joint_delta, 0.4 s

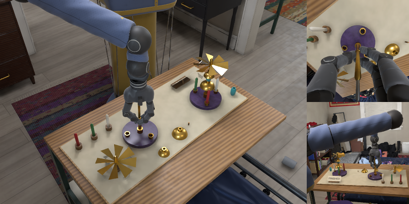R joints 99 37 -112 94 -73 6 67, 808 -233 915, 0 0 -100, 18 98 0, 0, tips 0 -13 175, 15 13 179, -15 -2 173. Torso joints 723. Base. Camera 1609 -455 1800, -68 24 -69, 33 95 0

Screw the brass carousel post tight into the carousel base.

R473514545504467478939501t500517491i500478490m500495497 B500500500
